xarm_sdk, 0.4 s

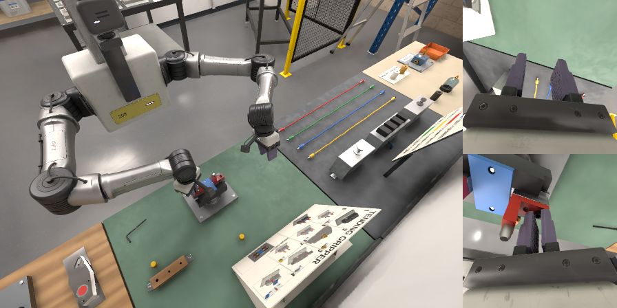R 504 5 130, 0 0 -100, 50 -86 0, 8. L 580 311 196, 32 4 -95, -94 8 -32, 38. Base. Camera 893 -89 868, -47 34 -81, 59 81 0
right.set_servo_cartesian([504.3, 4.8, 130.3, -180.0, -0.2, 30.3])
right.set_gripper_position(76)
left.set_servo_cartesian([579.8, 311.1, 196.1, -161.3, 3.8, -93.5])
left.set_gripper_position(340)
base.move(0.0, 0.0, 0.0)

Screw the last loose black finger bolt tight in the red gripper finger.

right.set_servo_cartesian([503.6, 7.8, 130.3, -180.0, -0.2, 11.7])
right.set_gripper_position(0)
left.set_servo_cartesian([579.8, 311.0, 196.1, -161.3, 3.8, -93.5])
base.move(0.0, 0.1, 0.0)
